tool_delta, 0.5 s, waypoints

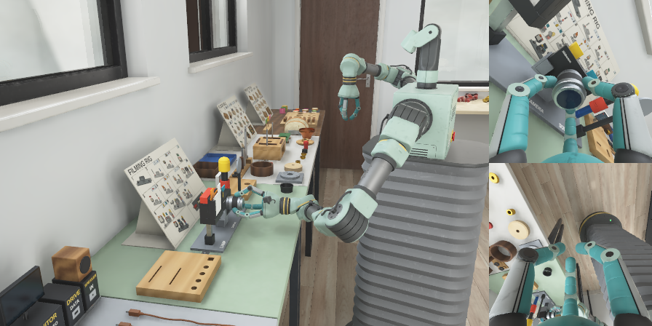R 467 391 1918, 0 100 0, 49 0 -87, 19, tips 0 -18 146, 15 9 147, -15 9 146. L -35 575 1364, -98 0 20, 2 -100 8, 42, tips 0 28 146, 27 -16 146, -24 -14 146. Base. Camera 670, -1 30 95, 100 2 0

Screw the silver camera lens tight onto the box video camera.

R500500500500500500501t500500500i500500500m499500500 L500498500497500639485t500476489i469519482m530518481 B500500500
